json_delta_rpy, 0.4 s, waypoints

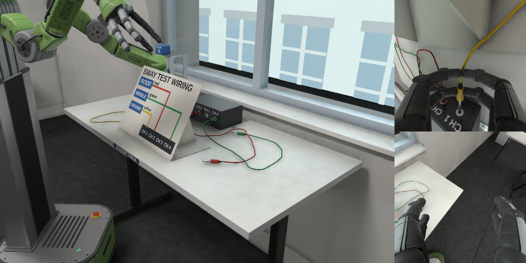R 538 -391 462, 65 -28 -71, -22 -96 18, 126, tips 18 -74 147, 18 74 147, -18 74 147, -18 -74 147. L 560 207 42, 37 -43 -82, -52 64 -57, 0, tips 18 8 131, 18 -5 131, -18 -11 129, -18 12 129. Base. Camera 720 -1330 609, -4 92 -39, 100 4 0

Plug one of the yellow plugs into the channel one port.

{"right": {"position": {"x": -0.1, "y": 0.0, "z": 0.0}, "ring": {"ring_x": 0.0, "ring_y": 0.1, "ring_z": 0.0}}, "left": {"position": {"x": 9.1, "y": -1.4, "z": -2.8}, "rotation": {"roll": -1.0, "pitch": 0.3, "yaw": 3.0}, "thumb": {"thumb_x": 0.0, "thumb_y": -13.2, "thumb_z": -9.4}, "index": {"index_x": 0.0, "index_y": 20.2, "index_z": -15.4}, "middle": {"middle_x": 0.0, "middle_y": 18.6, "middle_z": -12.2}, "ring": {"ring_x": 0.0, "ring_y": -18.5, "ring_z": -11.8}}}
